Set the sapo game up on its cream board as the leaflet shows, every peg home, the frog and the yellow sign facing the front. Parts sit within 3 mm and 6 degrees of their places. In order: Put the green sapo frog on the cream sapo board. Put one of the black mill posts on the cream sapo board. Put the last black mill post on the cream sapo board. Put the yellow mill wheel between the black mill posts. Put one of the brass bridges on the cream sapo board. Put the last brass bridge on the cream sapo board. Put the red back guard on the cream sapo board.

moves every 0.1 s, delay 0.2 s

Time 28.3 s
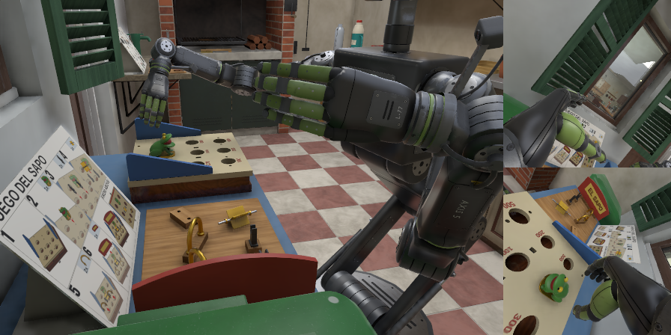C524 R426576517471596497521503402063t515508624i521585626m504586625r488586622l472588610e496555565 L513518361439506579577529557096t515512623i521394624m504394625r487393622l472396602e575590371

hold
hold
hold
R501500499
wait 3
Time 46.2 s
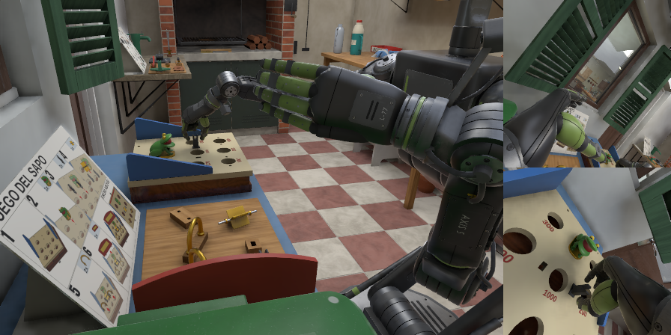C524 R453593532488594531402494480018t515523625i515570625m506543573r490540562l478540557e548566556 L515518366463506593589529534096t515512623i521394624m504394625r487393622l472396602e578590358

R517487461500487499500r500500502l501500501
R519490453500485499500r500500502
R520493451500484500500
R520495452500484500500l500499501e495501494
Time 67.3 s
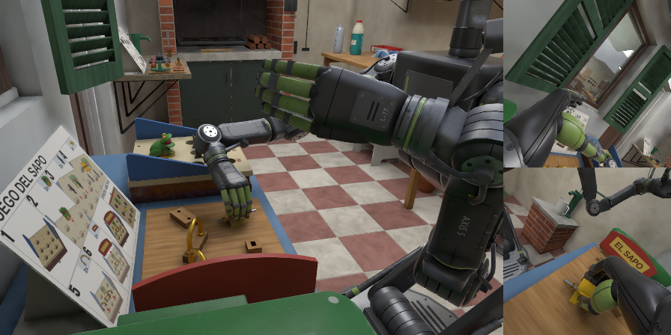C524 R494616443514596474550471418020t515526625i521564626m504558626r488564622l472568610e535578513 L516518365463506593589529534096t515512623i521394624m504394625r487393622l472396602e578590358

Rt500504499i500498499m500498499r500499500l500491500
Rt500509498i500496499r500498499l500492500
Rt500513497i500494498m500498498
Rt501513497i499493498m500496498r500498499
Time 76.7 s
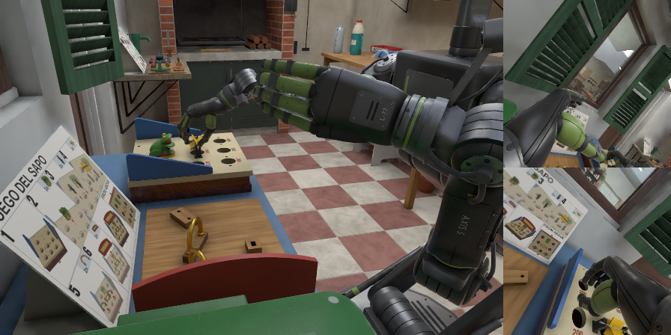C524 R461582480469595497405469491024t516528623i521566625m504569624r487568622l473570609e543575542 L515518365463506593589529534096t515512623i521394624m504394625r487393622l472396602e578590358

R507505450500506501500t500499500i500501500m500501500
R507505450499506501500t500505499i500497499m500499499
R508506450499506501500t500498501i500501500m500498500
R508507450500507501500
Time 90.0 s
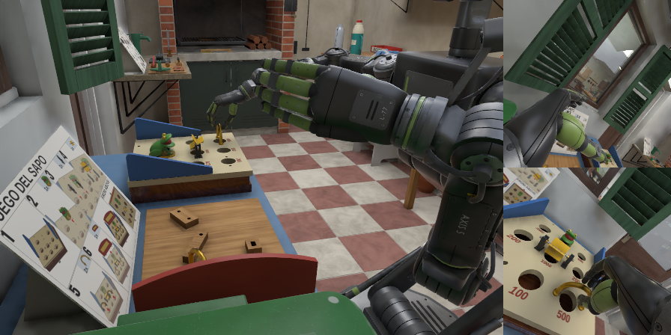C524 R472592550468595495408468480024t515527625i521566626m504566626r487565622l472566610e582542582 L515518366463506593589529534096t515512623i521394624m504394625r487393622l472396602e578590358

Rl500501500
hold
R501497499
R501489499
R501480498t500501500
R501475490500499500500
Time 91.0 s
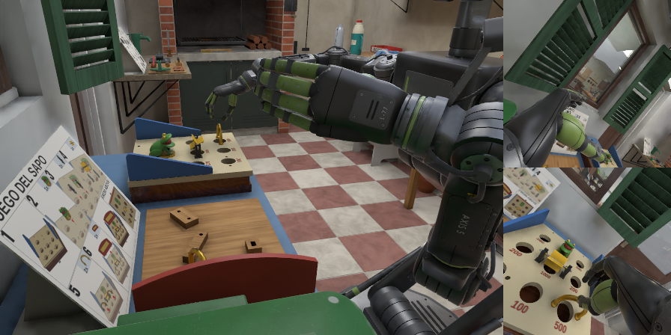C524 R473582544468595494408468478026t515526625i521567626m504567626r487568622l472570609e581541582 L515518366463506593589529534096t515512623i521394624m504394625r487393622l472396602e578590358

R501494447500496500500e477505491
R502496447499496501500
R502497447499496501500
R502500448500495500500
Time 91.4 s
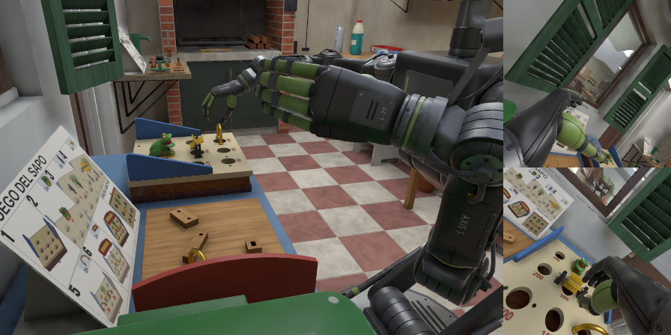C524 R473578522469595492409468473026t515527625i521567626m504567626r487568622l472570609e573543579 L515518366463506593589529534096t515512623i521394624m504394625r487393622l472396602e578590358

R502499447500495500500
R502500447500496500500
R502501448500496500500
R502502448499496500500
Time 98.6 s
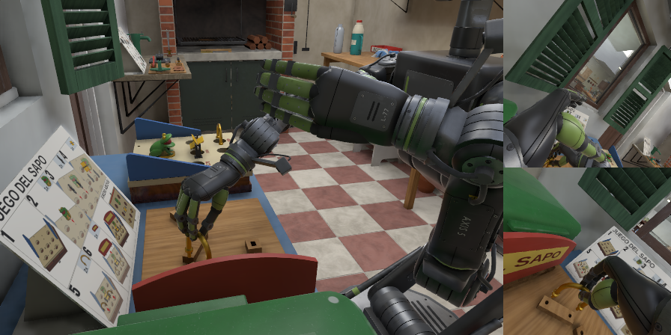C524 R476592386474594478427466441006t515535625i522555626m504557626r487549622l473550610e530559485 L516518365463506593589529534096t515512623i521394624m504394625r487393622l472396602e578590358

R501497503500501500500
R502491512500502500500
R502484525500503500500
R503481537500504500500e492495533
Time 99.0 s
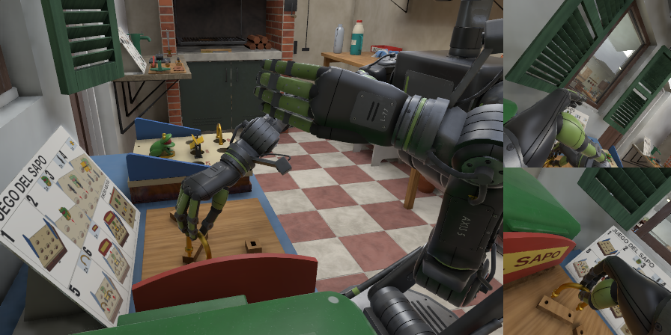C524 R476591386474594478426466442006t515535625i522555626m504557626r487549622l473550610e530559485 L515518365463506593589529534096t515512623i521394624m504394625r487393622l472396602e578590358

R504481545500505500500e492493539
R504482549500505499500
R504483550500505499500
R504484550501506499500
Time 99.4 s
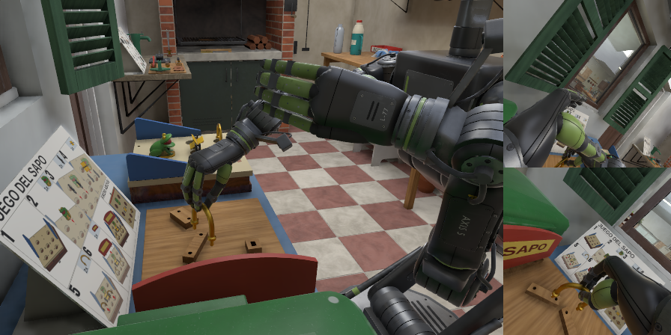C524 R477583406472594480422465448006t515535625i522555626m504557626r487549622l473550610e526557504 L515518365463506593589529534096t515512623i521394624m504394625r487393622l472396602e578590358

R504485549501506499500
R504486550500505499500e504493539
R505487550500505499500e507493541
R504487551501506499500t502509497i499494498m500496498e509493540
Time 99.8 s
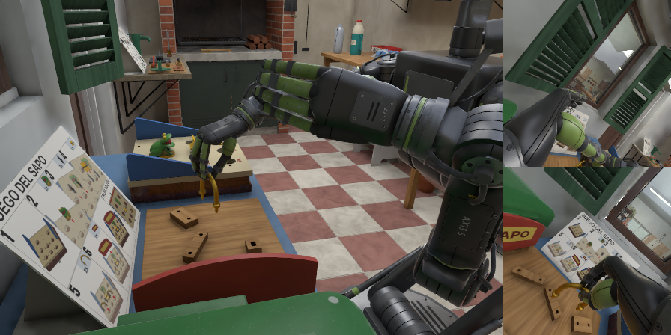C524 R478577424471594482418466454006t515535625i522555626m504557626r487549622l473550610e527556517 L516518365463506593589529534096t515512623i521394624m504394625r487393622l472396602e578590358

R504488551501506499500e511493538
R504489551500506499500e514493539
R504490551500506499500
R504492551500506500500
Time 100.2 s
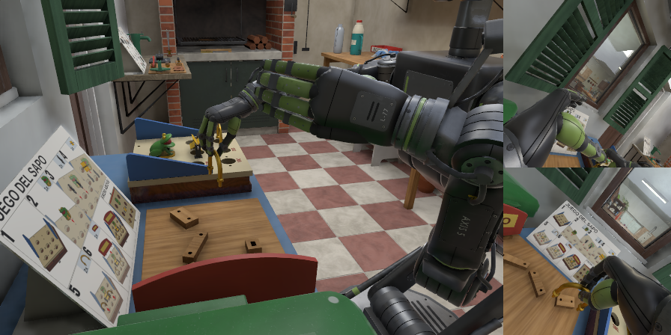C524 R480573446470594486414467461006t516535625i522555626m504556626r487549622l473550610e531554535 L515518365463506593589529534096t515512623i521394624m504394625r487393622l472396602e578590358

R504493551501506500500
R504494551501506499500
R504496551500506499500
R504500550500505499500
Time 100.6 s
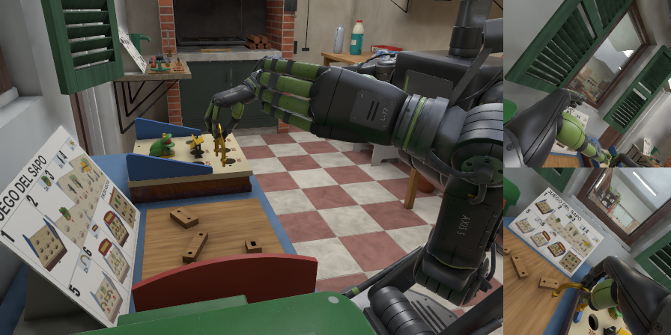C524 R481570468469594489411467468006t516535625i521555626m504556625r487549622l473550610e540551552 L516518365463506593589529534096t515512623i521394624m504394625r487393622l472396602e578590358

R504504550500505500500e533492533
R504509549500506500500e534492530
R504515546501506499500e532494525
R503520535501504499500
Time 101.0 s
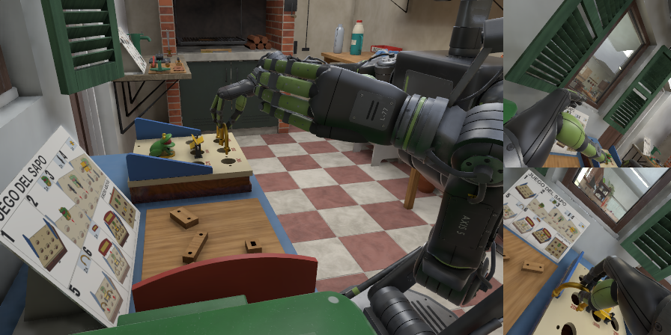C524 R482571490469595491409467476006t516535625i521555626m504556625r487549622l473550610e554549566 L515518365463506593589529534096t515512623i521394624m504394625r487393622l472396602e578590358

R502523524500503500500t501509497m500498499
R501521513
R501515505
R502508501
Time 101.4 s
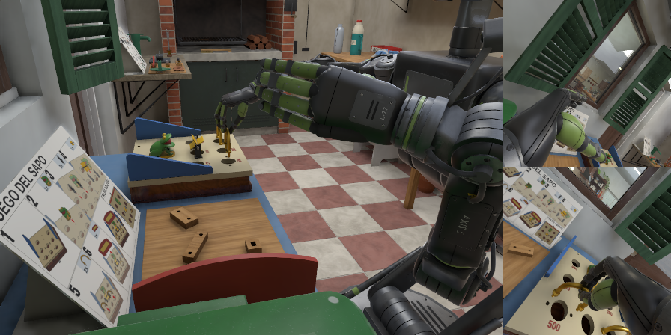C524 R483581504469595493407469481006t516535625i521555626m504556625r487549622l473550610e565547575 L515518366463506593589529534096t515512623i521394624m504394625r487393622l472396602e578590358

hold
hold
hold
hold
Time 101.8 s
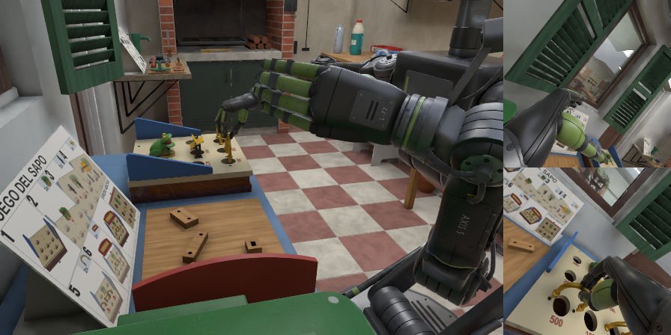C524 R483584505469595493407468481006t516535624i521555626m504556625r487549622l473550610e567548575 L515518365463506593589529534096t515512623i521394624m504394625r487393622l472396602e578590358

hold
R500498499
hold
R501498499
hold
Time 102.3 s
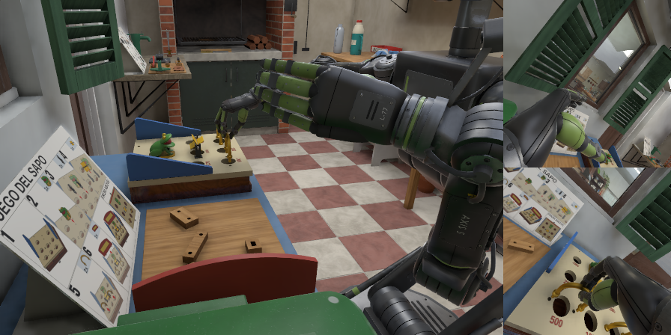C524 R483584504469595493407468481006t516535624i521555626m504556625r487549622l473550610e567548575 L515518366463506593589529534096t515512623i521394624m504394625r487393622l472396602e578590358

hold
R502503500499499501500
R503507499499497502500
R502506500
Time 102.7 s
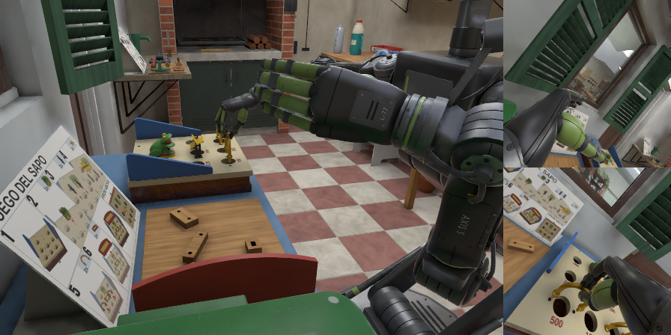C524 R483584504469595493407468481006t516535624i521555626m504556625r487549622l473550610e567548575 L515518365463506593589529534096t515512623i521394624m504394625r487393622l472396602e578590358

R501504500
R501503500
R501503499
hold
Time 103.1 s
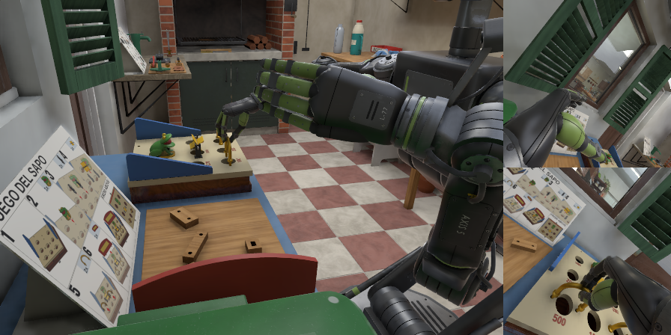C524 R483588504468594491408467479006t516535624i521555626m504556626r487549622l473550610e568549576 L515518366463506593589529534096t515512623i521394624m504394625r487393622l472396602e578590358

hold
hold
R501502500
R501505500
R502505500
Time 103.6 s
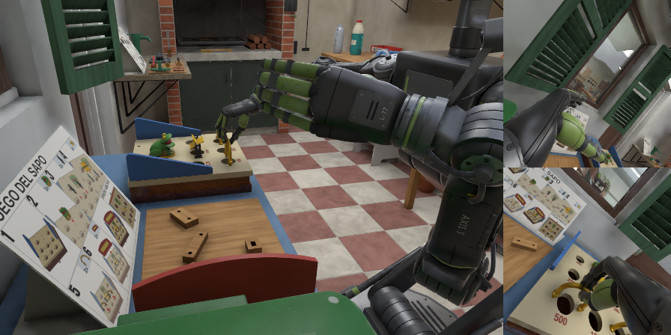C524 R483589504468594491408467479006t516535624i521555626m504556626r487549622l473550610e568549576 L515518366463506593589529534096t515512623i521394624m504394625r487393622l472396602e578590358

R501504500
hold
hold
hold
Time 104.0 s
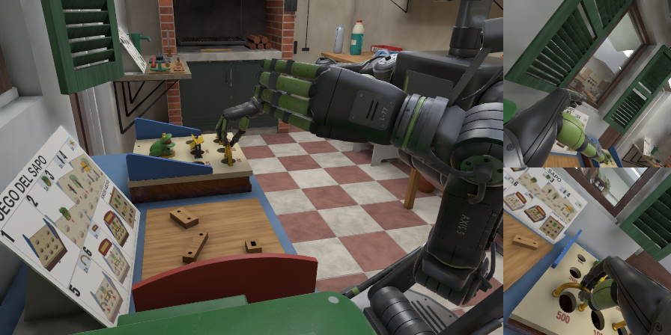C524 R483591504468594491408467479006t516535624i521555626m504556625r487549622l473550610e568550576 L515518366463506593589529534096t515512623i521394624m504394625r487393622l472396602e578590358

R501499499t500504499i500497499m500499500
Rt500501500i500499500m500499500
Rt500498500i500502500m500502500r500502500l500502500
Rt500496500i500504500m500504500r500505500l500505500
Rt500490499i500512499m500507499r500516500l500513500
Ri500512500m500510500l500517500
Rt500495500i499508499m500507500r501509499l500513500
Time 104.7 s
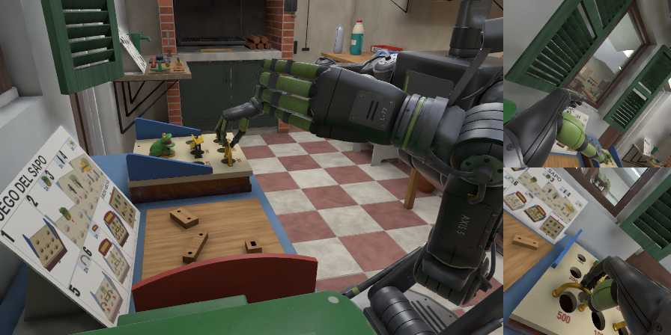C524 R483591504468594491408467479012t515532625i522558626m504559626r487552622l473553609e568550576 L515518365463506593589529534096t515512623i521394624m504394625r487393622l472396602e578590358

Rr500507500
Rr500504500l500503500
Rt500501500i500499500
R501494500
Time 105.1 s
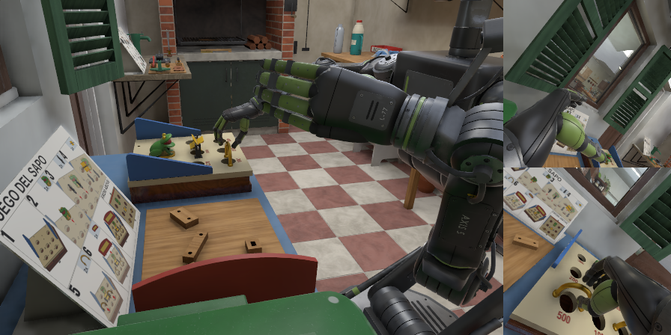C524 R483591504468594491408467479027t515525624i521568625m504567626r488566621l473568610e568550576 L515518365463506593589529534096t515512623i521394624m504394625r487393622l472396602e578590358

R501484500
R501470500
R501456499
R502460499499500500500
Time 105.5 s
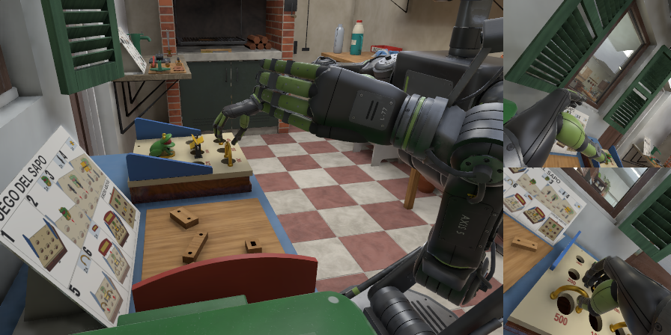C524 R483585504468594491408467479026t515526624i521567625m504567626r487568622l473570610e568548576 L515518366463506593589529534096t515512623i521394624m504394625r487393622l472396602e578590358

R502479500
hold
hold
hold
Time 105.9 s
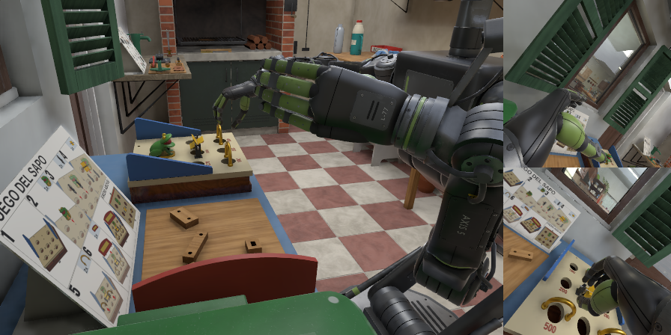C524 R484575504468594491408467480026t515526624i521567625m504567626r487568622l473570610e567546576 L516518365463506593589529534096t515512623i521394624m504394625r487393622l472396602e578590358

hold
B500500501
B501500509
B502501523
B504501539
B505501552
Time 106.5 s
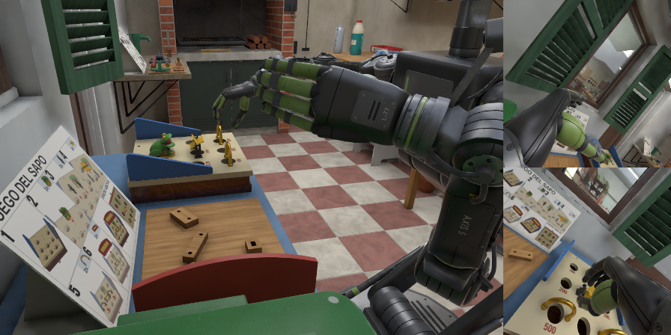C524 R483575503468594490408466479026t515526624i521567625m504567626r487568622l473570610e566546575 L516518365462506592589529535096t515512623i521394624m504394625r487393622l472396602e578590358

B506502563
B506503569
B507502569
B507502566
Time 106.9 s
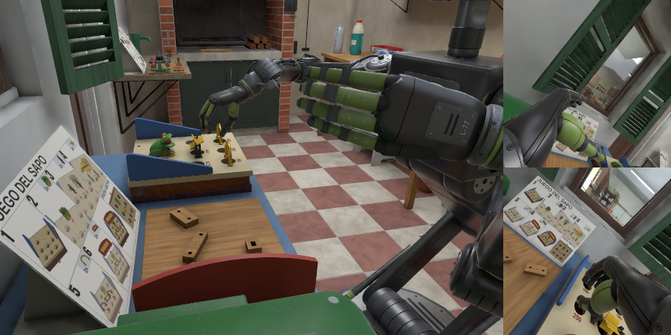C524 R474575476470594485413466463026t515526624i521567625m504567626r487568622l473570610e541546560 L531518346447506584582529550096t515512623i521394624m504394625r487393622l472396602e596590349

B506502559
B504502548
B503501534
B501500517
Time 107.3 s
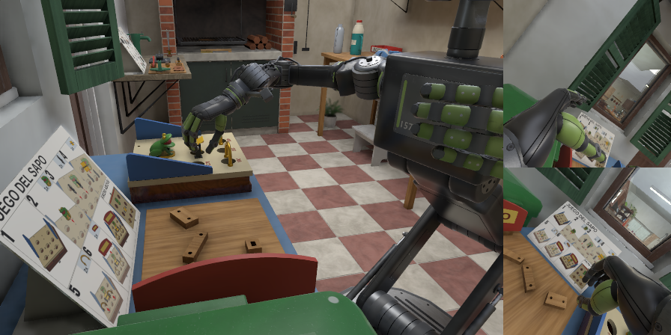C524 R470575449473594480421467449026t515526624i521567625m504567626r487568622l473570610e524546545 L549518330433506574572529563096t515512623i521394624m504394625r487393622l472396602e610590345

hold
hold
hold
hold
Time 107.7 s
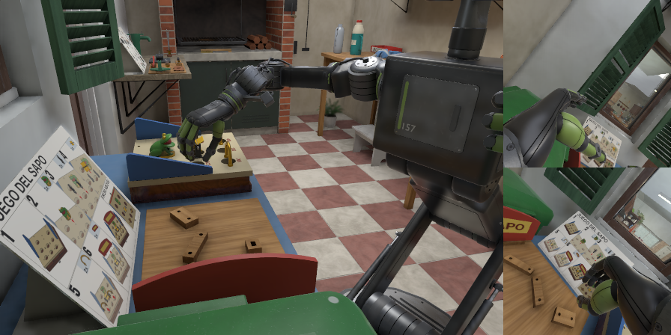C524 R471575438474594478424467444026t515526624i521567625m504567626r487568622l473570610e518546539 L557518325428506569568529568096t515512623i521394624m504394625r487393622l472396602e616590344

hold
hold
R501499500
hold
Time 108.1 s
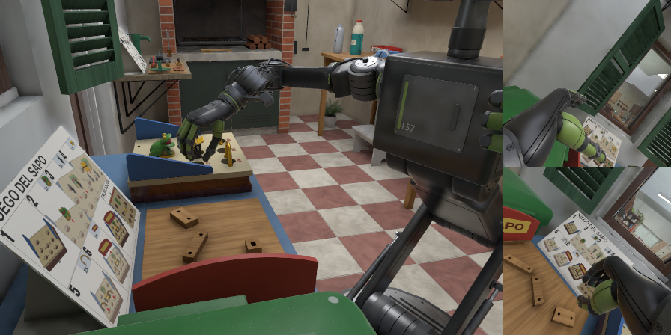C524 R471575439474594478424466444026t515526624i521567625m504567626r487568622l473570610e518546539 L556518325428506570568529567096t515512623i521394624m504394625r487393622l472396602e616590344

hold
R504494489501496501500t500499500i500501500m500501500r500501500l500501500
R508490477502491502500
R511490466503487504500
R513493460504484504500
R514495457504483504500
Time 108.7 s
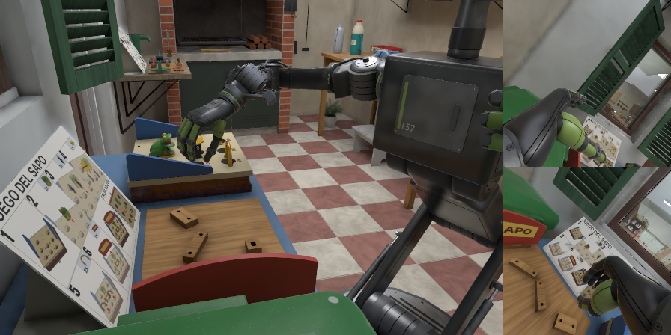C524 R473572430474594478433466435028t515525624i521568625m504568626r487569622l473570610e514548533 L556518325428506570568529567096t515512623i521394624m504394625r487393622l472396602e616590344

R514497458504483505500
R513498459504483505500e486500466
R513499458504483504500
R513499458504483504500
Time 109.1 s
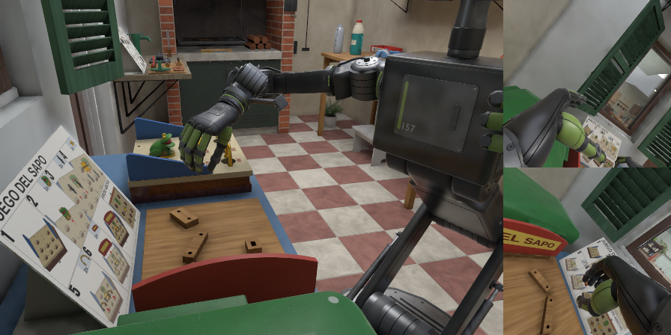C524 R478571414473594478451467419028t515525624i521568625m504568626r487569622l473571610e508550522 L556518325428506570568529567096t515512623i521394624m504394625r487393622l472396602e616590344

R514500458504483505500
R514500458503483505500
R513500459503483504500
R513502459504483504500
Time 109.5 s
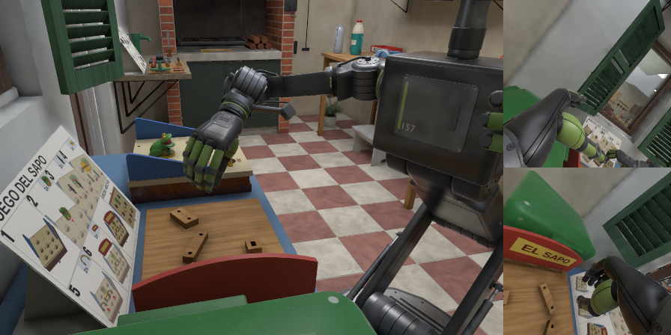C524 R483572395473593477476470408028t515525624i521568625m504568626r487569622l473571610e503550506 L556518325428506570568529567096t515512623i521394624m504394625r487393622l472396602e616590344

R513503459504483504500
R513503459503483505500e500494460
R513504460503484505500
R512505462503485504500
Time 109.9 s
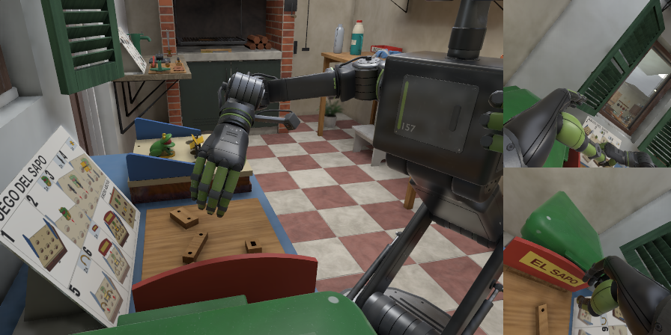C524 R488573377473593476502475403028t515525624i521568625m504568626r487569622l473571610e501550489 L556518325428506570568529567096t515512623i521394624m504394625r487393622l472396602e616590344

R511506467503486503500
R508509476502490503500
R505510485501494502500
R502507494500497501500
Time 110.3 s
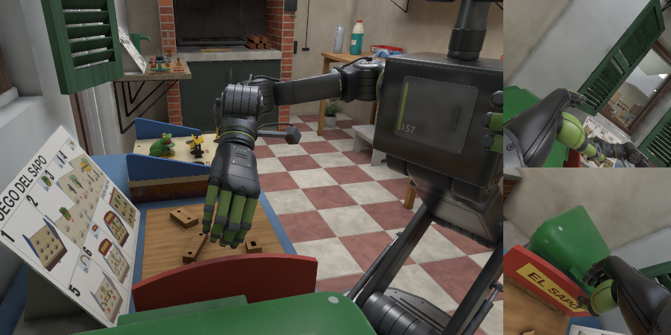C524 R493576361473593475524481405028t515525624i521568625m504568626r487569622l473571610e503548472 L556518325428506570568529568096t515512623i521394624m504394625r487393622l472396602e616590344

hold
hold
hold
hold
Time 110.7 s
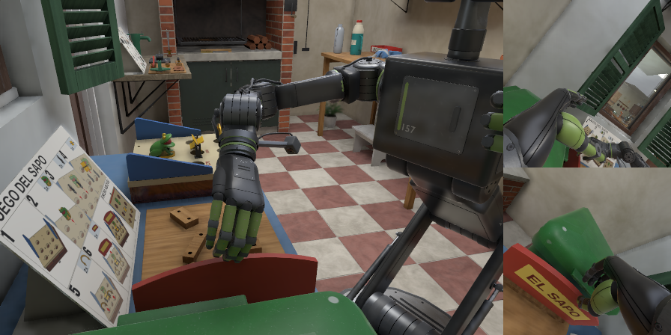C524 R494579358472593474528482406028t515525624i521568625m504568626r487569622l473571610e504549467 L556518325428506570568529567096t515512623i521394624m504394625r487393622l472396602e616590344

hold
R500499502
R500499503
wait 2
R500499501
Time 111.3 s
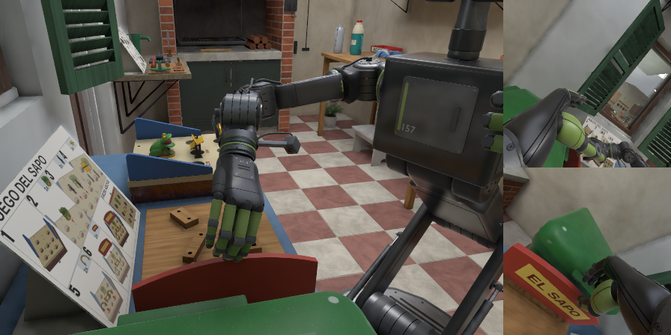C524 R494579358472593474528482406028t515525624i521568625m504568626r487569622l473571610e504550468 L556518325428506570568529567096t515512623i521394624m504394625r487393622l472396602e616590344

hold
R501504501
R501514501
R500521502
R500521502
R500517501
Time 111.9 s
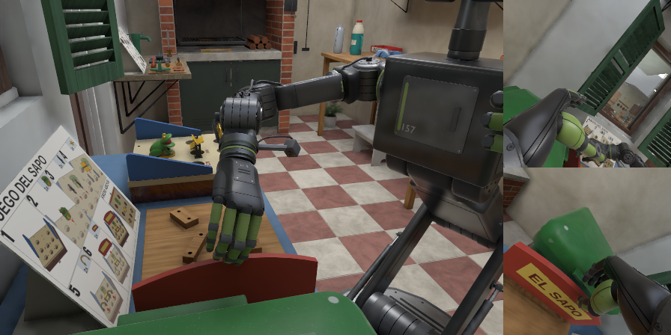C524 R494583358473593474528482406028t515525624i521568625m504568626r487569622l473571610e504553468 L556518325428506570568529567096t515512623i521394624m504394625r487393622l472396602e616590344

R500512501
R501507501
hold
hold
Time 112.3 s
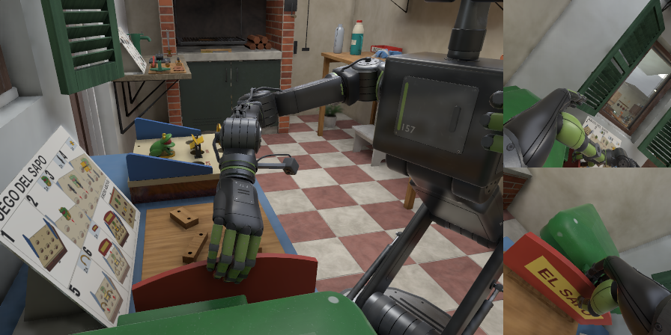C524 R494589358473593474528482406028t515525624i521568625m504568626r487569622l473571610e505555468 L556518325428506570568529567096t515512623i521394624m504394625r487393622l472396602e616590344

R500498501t500505500i500495500m500494500r500495500l500495500
hold
Ri500495500m500494500r500495500l500495500
Rt500504500i500495500m500494500r500495500l500494500
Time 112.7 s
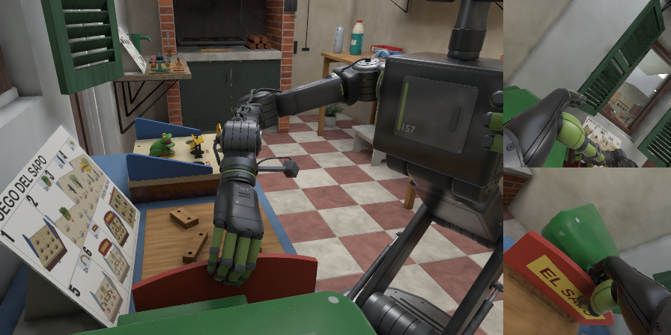C524 R494590358473593474528482406026t515526624i521567625m504567626r487568622l473570610e505556468 L556518325428506570568529567096t515512623i521394624m504394625r487393622l472396602e616590344

Rt500504500i500495500m500494500r500495500l500494500
Ri500495500m500494500r500495500l500494500
Rt500504500i500495500m500494500r500494500l500494500
Rt500499500i500495500m500499499r500495500l500494500
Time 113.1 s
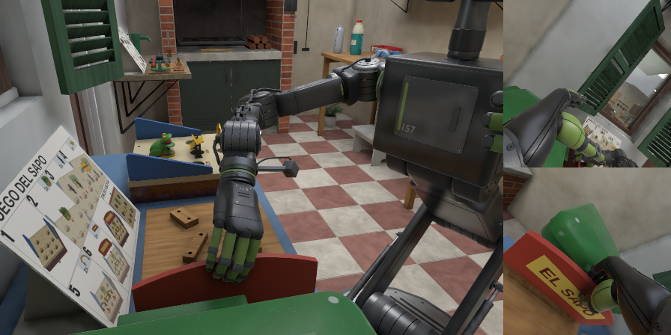C524 R494590358473593474528482406013t515531624i521560625m504559626r487561622l472562610e505556468 L556518325428506570568529567096t515512623i521394624m504394625r487393622l472396602e616590344

Ri500495500r500494500l500494499
Ri500494500r500499500l500499499
Rt501513497i500496498m500496499r500498499l501499499
Rt502524493i499493496m500493498r500498499
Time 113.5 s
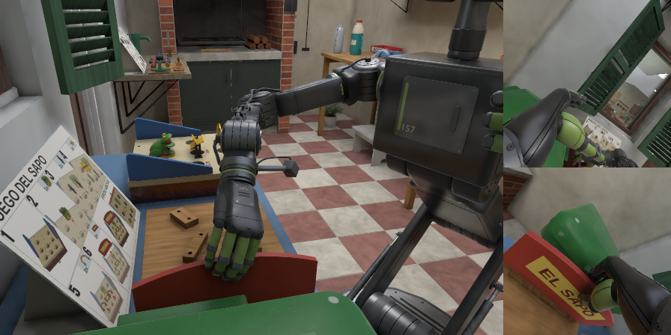C524 R494590358473593474528482406011t515530625i521555626m504556625r487555622l472555610e505556468 L556518325428506570568529567096t515512623i521394624m504394625r487393622l472396602e616590344

Rt503530489i499489494m500492497r501496498
R500499501500500500500t502528489
Rr501495498
Rm501492497r500496498
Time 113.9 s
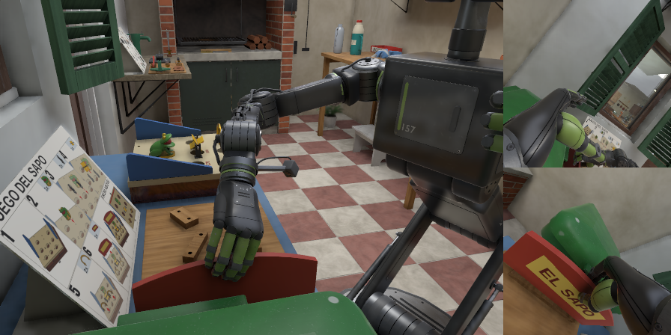C524 R494590358472593474528482406007t515533625i521554625m504555625r487555622l472556609e505556468 L556518325428506570568529567096t515512623i521394624m504394625r487393622l472396602e616590344

Rt502526490
hold
R500496501
R500493501
R500487501
R501481501e499490499
R502474501e498484498
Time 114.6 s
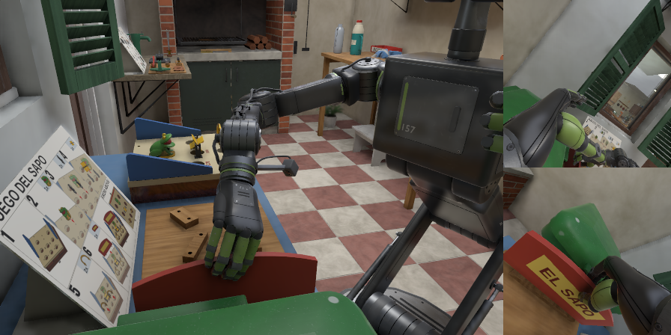C524 R493590358472593475528483406007t516533625i521554625m504554626r487555622l472556609e505555468 L556518325428506570568529567096t515512623i521394624m504394625r487393622l472396602e616590344

R501471501
R501481502i499486494m500492496
R500492501
Rt500525490r501499500
